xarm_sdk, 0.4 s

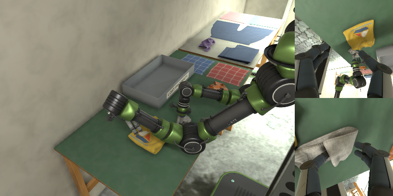R 504 22 38, 8 -41 -91, 17 -89 42, 52, tips 0 -35 146, 12 34 146, -12 34 147. L 563 404 266, -20 -31 -93, 83 -56 1, 75, tips 0 46 145, 12 -46 147, -12 -45 146. Base. Camera 53 947 1004, 49 -61 -62, -80 -59 -4
right.set_servo_cartesian([503.8, 22.5, 37.8, 155.4, -0.2, 11.0])
right.set_gripper_position(353)
right.move_thumb(0.0, -35.4, 145.7)
right.move_index(11.5, 34.0, 146.5)
right.move_middle(-11.5, 34.0, 146.9)
left.set_servo_cartesian([562.8, 404.1, 265.6, 179.7, 21.4, 55.9])
left.set_gripper_position(504)
left.move_thumb(0.0, 46.3, 145.3)
left.move_index(11.5, -45.7, 146.8)
left.move_middle(-11.5, -45.4, 146.5)
base.move(0.0, 0.0, 0.0)

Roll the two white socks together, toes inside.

right.set_servo_cartesian([504.6, 13.6, 33.2, 166.8, -0.2, 10.0])
right.set_gripper_position(402)
right.move_thumb(0.0, -39.1, 145.5)
right.move_index(11.5, 37.8, 146.4)
right.move_middle(-11.5, 37.8, 146.8)
left.set_servo_cartesian([562.8, 404.0, 265.6, 179.8, 21.4, 56.0])
left.set_gripper_position(506)
left.move_thumb(0.0, 46.6, 145.1)
left.move_index(11.5, -45.4, 147.0)
left.move_middle(-11.5, -45.7, 146.1)
base.move(-0.2, -0.1, 0.0)
